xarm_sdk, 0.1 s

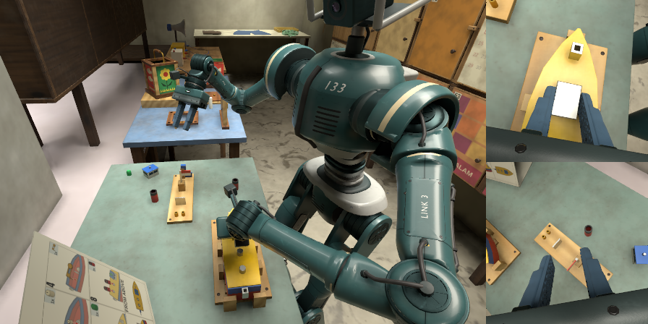R 400 -293 1063, 50 34 -80, 57 -82 0, 33. L 349 49 889, -17 -57 -80, -96 29 0, 29. Base. Camera 556 514 1441, -36 -76 -54, -91 41 2
right.set_servo_cartesian([400.1, -292.7, 1063.5, 179.7, -37.1, 35.1])
right.set_gripper_position(253)
left.set_servo_cartesian([348.6, 48.9, 888.6, -180.0, -36.6, -106.9])
left.set_gripper_position(224)
base.move(0.0, 0.0, 0.0)

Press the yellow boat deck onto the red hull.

right.set_servo_cartesian([401.2, -292.7, 1063.6, 179.8, -37.0, 35.1])
left.set_servo_cartesian([348.6, 48.8, 888.7, -180.3, -35.7, -106.6])
left.set_gripper_position(5)
base.move(-0.1, -0.1, 0.0)
